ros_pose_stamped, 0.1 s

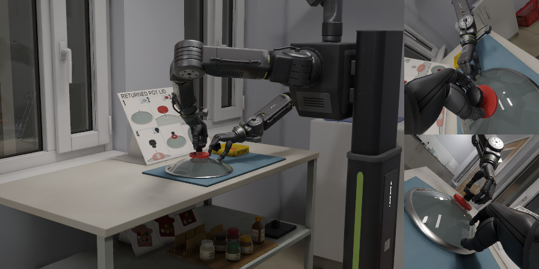R 476 48 43, 25 47 -85, 40 75 53, 19, tips 12 18 104, 13 62 105, 5 36 62, -8 34 55, -18 32 50. L 475 144 101, 0 2 -100, -20 98 2, 49, tips 13 -8 105, 18 -70 105, 3 -70 105, -11 -70 102, -23 -72 92. Base. Camera -732 1701 494, 60 -78 -18, -79 -61 0
right_pose: {position: {x: 0.4763, y: 0.0482, z: 0.0432}, orientation: {x: 0.231, y: 0.933, z: 0.267, w: 0.066}}
right_gripper: {position: 0.0189}
right_thumb: {thumb_x: 0.0123, thumb_y: 0.0175, thumb_z: 0.1044}
right_index: {index_x: 0.0128, index_y: 0.0618, index_z: 0.1052}
right_middle: {middle_x: 0.0055, middle_y: 0.0362, middle_z: 0.0622}
right_ring: {ring_x: -0.0082, ring_y: 0.0337, ring_z: 0.0553}
right_little: {little_x: -0.0176, little_y: 0.0324, little_z: 0.0500}
left_pose: {position: {x: 0.4745, y: 0.1442, z: 0.1008}, orientation: {x: -0.101, y: 0.995, z: 0.012, w: 0.001}}
left_gripper: {position: 0.0487}
left_thumb: {thumb_x: 0.0129, thumb_y: -0.0084, thumb_z: 0.1047}
left_index: {index_x: 0.0180, index_y: -0.0696, index_z: 0.1054}
left_middle: {middle_x: 0.0030, middle_y: -0.0698, middle_z: 0.1054}
left_ring: {ring_x: -0.0108, ring_y: -0.0700, ring_z: 0.1020}
left_little: {little_x: -0.0232, little_y: -0.0718, little_z: 0.0918}
base: {forward: 0.0000, left: 0.0000, turn_left: 0.000}

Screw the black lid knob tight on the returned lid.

right_pose: {position: {x: 0.4768, y: 0.0489, z: 0.0419}, orientation: {x: 0.232, y: 0.932, z: 0.269, w: 0.066}}
right_gripper: {position: 0.0194}
right_thumb: {thumb_x: 0.0142, thumb_y: 0.0170, thumb_z: 0.1047}
right_middle: {middle_x: 0.0054, middle_y: 0.0364, middle_z: 0.0616}
right_ring: {ring_x: -0.0082, ring_y: 0.0338, ring_z: 0.0553}
right_little: {little_x: -0.0174, little_y: 0.0323, little_z: 0.0501}
left_pose: {position: {x: 0.4742, y: 0.1418, z: 0.1028}, orientation: {x: -0.247, y: 0.969, z: 0.002, w: -0.001}}
left_gripper: {position: 0.0486}
left_thumb: {thumb_x: 0.0126, thumb_y: -0.0079, thumb_z: 0.1048}
left_index: {index_x: 0.0180, index_y: -0.0703, index_z: 0.1054}
left_middle: {middle_x: 0.0030, middle_y: -0.0700, middle_z: 0.1055}
left_ring: {ring_x: -0.0108, ring_y: -0.0695, ring_z: 0.1019}
left_little: {little_x: -0.0232, little_y: -0.0719, little_z: 0.0918}
base: {forward: -0.0001, left: 0.0002, turn_left: 0.000}
